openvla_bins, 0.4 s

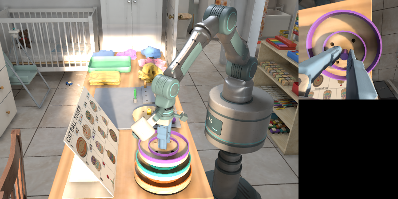R 53 175 1091, -1 88 47, -37 43 -82, 21. Base. Camera 823, 1 -88 -47

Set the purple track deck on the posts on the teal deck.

128 129 129 128 128 128 87 128 128 128
